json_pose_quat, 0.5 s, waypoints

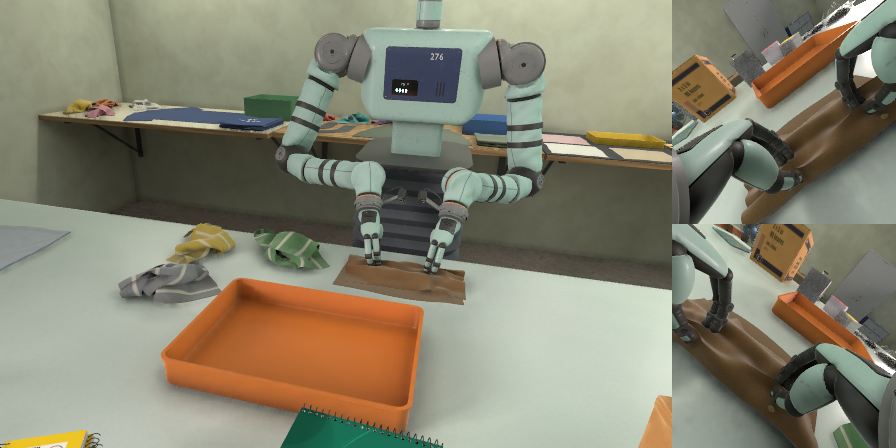R 379 -40 26, 6 21 -98, 100 0 7, 4, tips 14 35 101, 18 50 103, 4 54 103. L 378 78 28, 7 -21 -98, -100 0 -7, 16, tips 13 -25 105, 18 -54 105, 3 -54 106. Base. Camera 1283 77 470, -90 -22 -37, -25 97 3
{"right": {"position": [0.379, -0.040, 0.026], "rotation": [0.050, -0.699, -0.706, -0.096], "gripper": 0.004, "thumb": [0.014, 0.035, 0.101], "index": [0.018, 0.050, 0.103], "middle": [0.004, 0.054, 0.103]}, "left": {"position": [0.378, 0.078, 0.028], "rotation": [0.050, 0.700, -0.706, 0.098], "gripper": 0.016, "thumb": [0.013, -0.025, 0.105], "index": [0.018, -0.054, 0.105], "middle": [0.003, -0.054, 0.106]}, "base": [0.000, 0.000, 0.000]}

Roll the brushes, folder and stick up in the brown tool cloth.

{"right": {"position": [0.378, -0.041, 0.025], "rotation": [0.051, -0.700, -0.706, -0.095], "gripper": 0.002, "thumb": [0.013, 0.032, 0.102], "index": [0.017, 0.048, 0.104], "middle": [0.004, 0.051, 0.104]}, "left": {"position": [0.378, 0.079, 0.026], "rotation": [0.051, 0.700, -0.706, 0.097], "gripper": 0.000, "thumb": [0.013, -0.035, 0.104], "index": [0.018, -0.045, 0.106], "middle": [0.003, -0.053, 0.105]}, "base": [0.000, 0.000, 0.001]}
